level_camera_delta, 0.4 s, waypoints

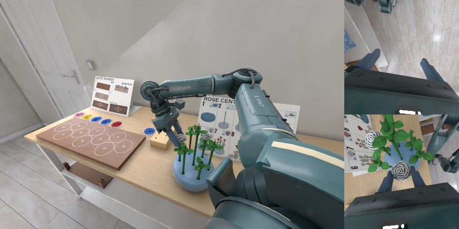R 26 302 339, 47 87 -18, -35 0 -94, 45. L -453 291 -89, 0 100 0, -73 0 -68, 110. Base. Head -43 30. Camera 479, 0 50 87, 100 0 0

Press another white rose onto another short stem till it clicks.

R502500500501500500515 L500500500 B500500500 E500500
